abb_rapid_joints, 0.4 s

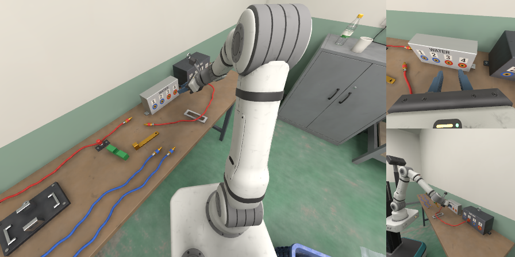R joints 4 21 111 -108 -49 -118, 623 121 113, 38 69 -61, 88 -47 2, 37. Torso joints 386. Base. Camera -2 140 561, 61 -8 -79, -13 -99 0
MoveAbsJ [4.0,20.7,110.9,-108.4,-49.1,-117.8], vmax, fine, tool0;
g_MoveTo 36.7;
Set_torso [386.3];
Set_base [0.0,0.0,0.0];

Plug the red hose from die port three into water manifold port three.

MoveAbsJ [-3.2,15.8,120.4,-108.3,-49.5,-123.5], vmax, fine, tool0;
Set_base [-0.2,0.0,0.0];
